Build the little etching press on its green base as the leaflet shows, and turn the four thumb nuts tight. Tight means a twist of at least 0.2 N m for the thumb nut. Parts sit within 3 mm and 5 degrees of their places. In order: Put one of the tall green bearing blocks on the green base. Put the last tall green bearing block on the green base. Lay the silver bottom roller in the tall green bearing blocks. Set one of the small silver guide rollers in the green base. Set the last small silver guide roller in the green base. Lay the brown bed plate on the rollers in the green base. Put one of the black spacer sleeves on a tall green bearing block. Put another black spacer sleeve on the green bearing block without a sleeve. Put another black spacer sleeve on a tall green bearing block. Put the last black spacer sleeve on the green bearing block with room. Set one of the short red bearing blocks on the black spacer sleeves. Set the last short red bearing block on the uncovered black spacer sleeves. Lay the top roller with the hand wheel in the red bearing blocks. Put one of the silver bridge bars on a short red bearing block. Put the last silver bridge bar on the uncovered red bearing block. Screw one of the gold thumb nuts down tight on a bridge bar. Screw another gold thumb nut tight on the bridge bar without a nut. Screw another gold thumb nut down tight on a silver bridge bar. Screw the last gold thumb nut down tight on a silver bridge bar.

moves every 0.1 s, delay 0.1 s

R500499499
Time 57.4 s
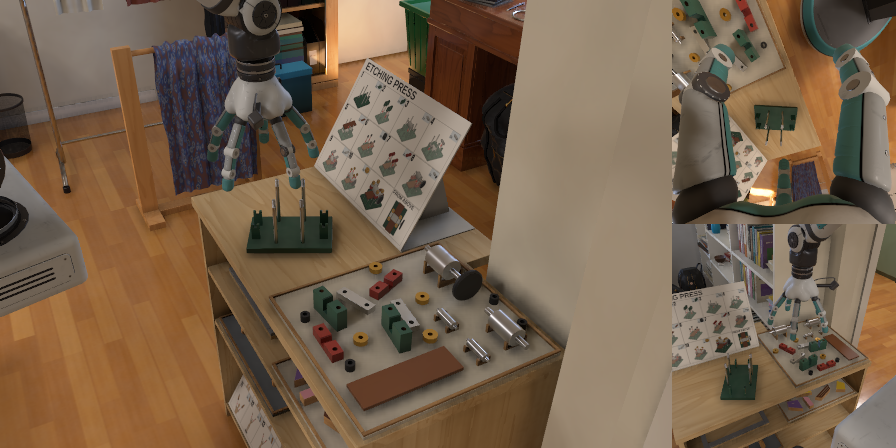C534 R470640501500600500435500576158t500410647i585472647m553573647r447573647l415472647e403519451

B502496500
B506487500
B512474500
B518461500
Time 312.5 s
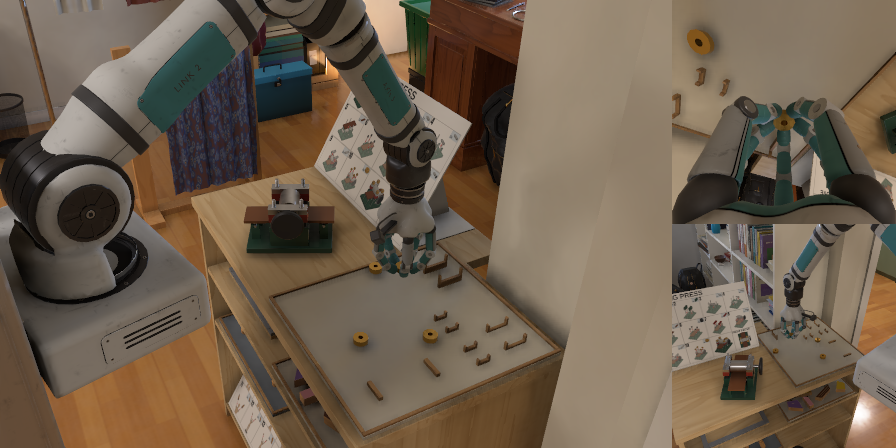C534 R530694504500600500488500599020t500482646i517495646m511514647r489514646l483494647e482553461

R465484521500456501500
R465484521500456501500
R466485521500456500500
R466485520500455500500
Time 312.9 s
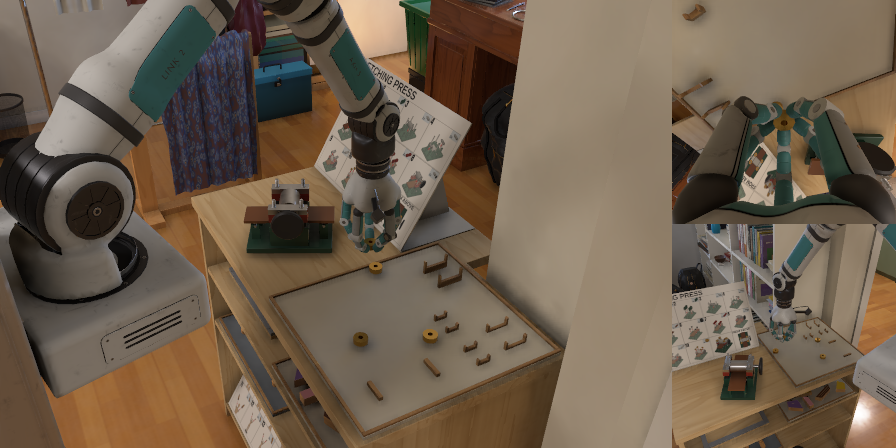C534 R515688514500600500430500572020t500482646i517495646m511515647r489514646l483494646e473547464

R465485520500455501500
R465484521500456501500
R465484520500456500500
R466484520500456500500
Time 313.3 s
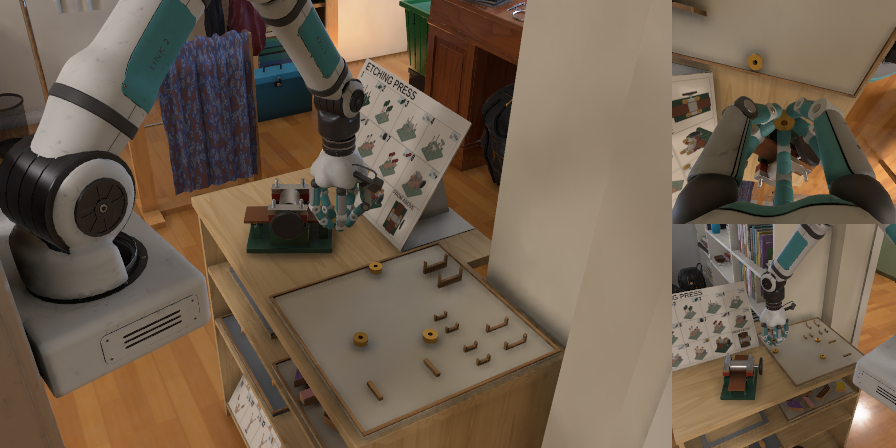C534 R500682523500600499401500514020t500482646i517495646m511515647r489514646l483494646e463543467

R466485521500455501500
R466485521501455501500t500512493l518508489
R465485521501456501500
R465486520500458500500
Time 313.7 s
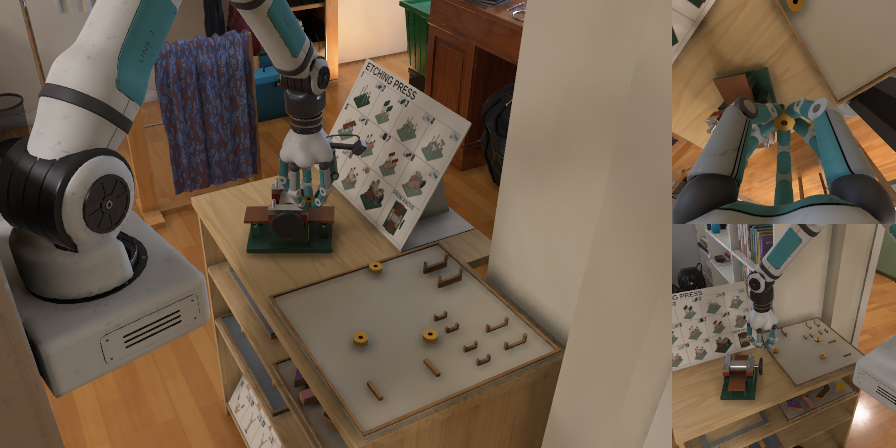C534 R485676532500600500413500450020t500482646i517495646m511515647r489514646l483494646e454540469

R466488521500464500500
R469494518500473501500
R476502514500484501500
R484509509501493500500
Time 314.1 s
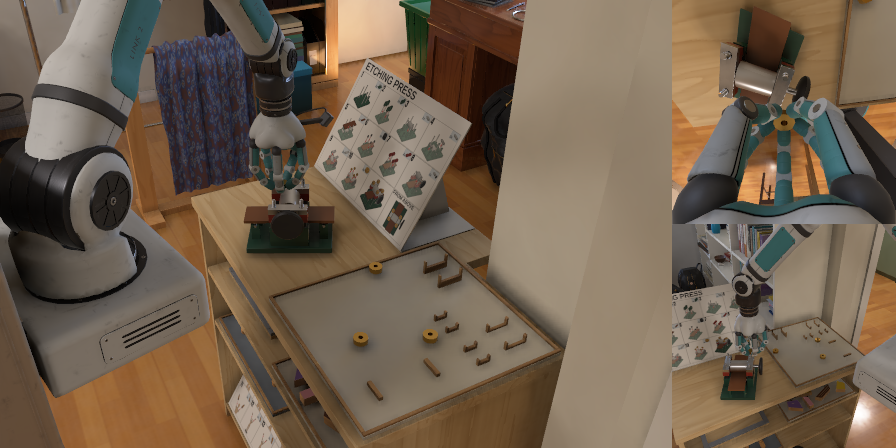C534 R471672541500600499446499416020t500482646i517495646m511515647r490514646l483494646e447539471

R492515503501498500500
R498515499
R500508499
hold
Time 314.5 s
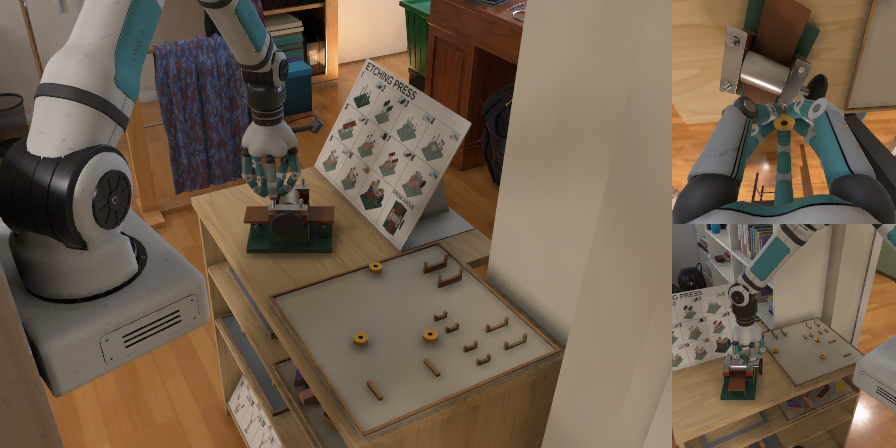C534 R469678543500600500449500414020t500482646i517495646m511515647r490514646l483494646e446542475

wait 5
R500499498
R500500498t500511494i482504490m486486489l518508489
R501502499
R500503499
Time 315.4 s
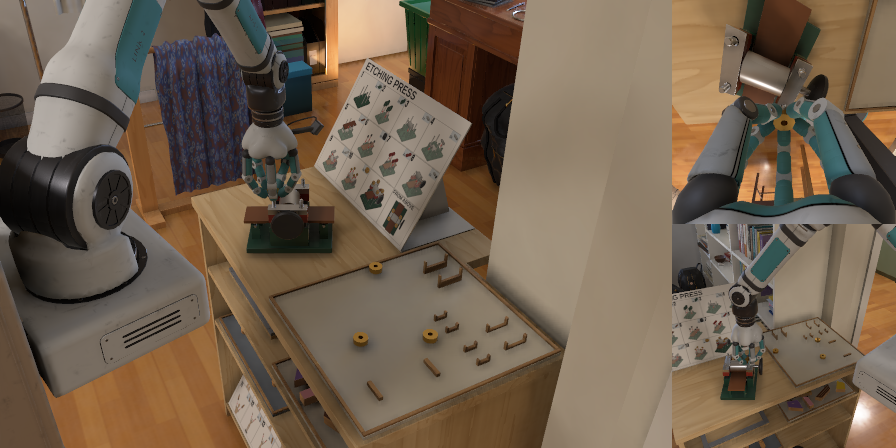C534 R468679543500600500449500414020t500482646i517495646m511515647r490514646l483494646e446542475

R500504499
R500504499
R500504499
R500504499
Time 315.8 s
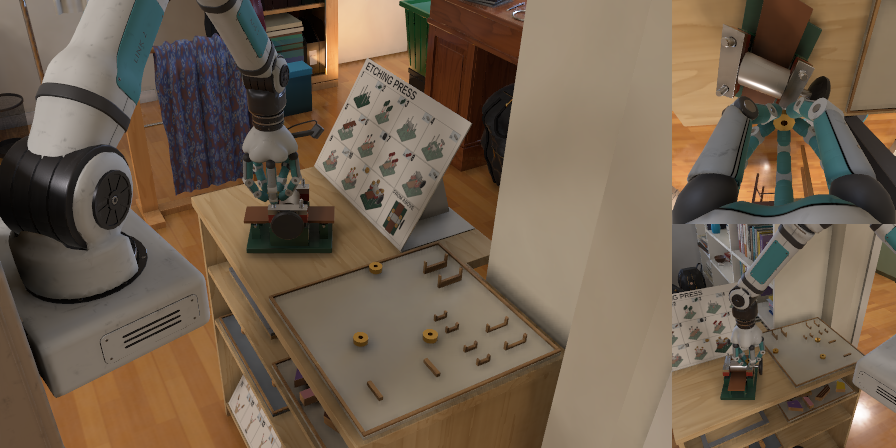C534 R469681543500600500449500414020t500482646i517495646m511515647r489514646l483494646e446544476

R500505499
R500505499
R500504499
hold
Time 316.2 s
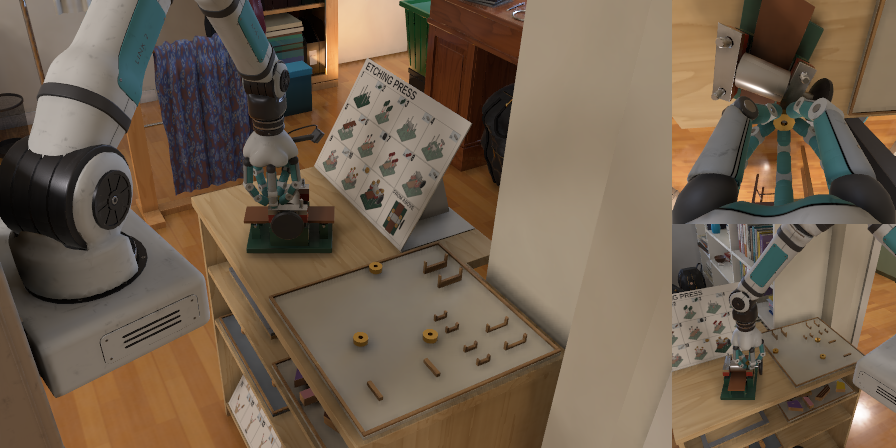C534 R469683543500600500449500414020t500482646i517495646m511515647r489514646l483494646e447545478

hold
hold
R500500499500503500500i483504491m486486490r512486490l517508490
R500500499500509500500t500510495i485504492m487488491r511487491l516508491
